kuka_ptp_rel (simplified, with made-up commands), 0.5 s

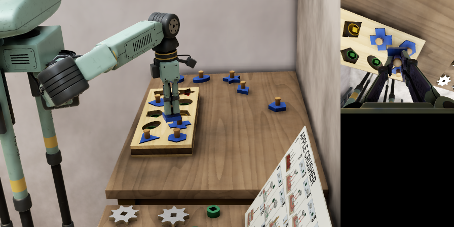R joints 70 111 -67 127 -60 95 40, 563 -1 128, 0 -1 -100, 38 -92 1, 17. Torso joints 590. Base. Camera 830 -1421 751, -17 90 -41, 99 15 -8

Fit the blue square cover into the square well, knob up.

PTP_REL {A1 -19.13, A2 0.39, A3 0.67, A4 1.30, A5 0.93, A6 -0.55, A7 22.51}
GRIP(0.0)
